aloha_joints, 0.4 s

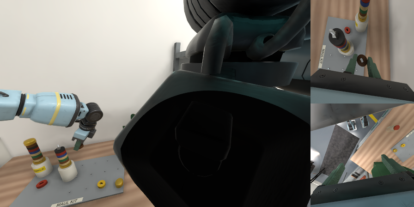R joints 144 8 -68 102 -55 107 -75, 299 12 373, 0 0 -100, 0 100 0, 110. L joints -16 127 20 93 97 -85 -40, 453 552 140, -22 45 -87, 88 47 1, 30. Torso joints 415. Base. Camera 197 33 522, 88 34 -34, 36 -93 0
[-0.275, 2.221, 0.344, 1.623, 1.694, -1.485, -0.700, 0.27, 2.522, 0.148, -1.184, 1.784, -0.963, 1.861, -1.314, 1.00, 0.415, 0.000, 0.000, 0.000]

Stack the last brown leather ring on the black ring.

[0.121, 2.115, 0.242, 1.912, 1.593, -1.601, -0.895, 0.16, 2.522, 0.148, -1.184, 1.784, -0.963, 1.862, -1.314, 1.00, 0.415, 0.000, 0.000, 0.000]
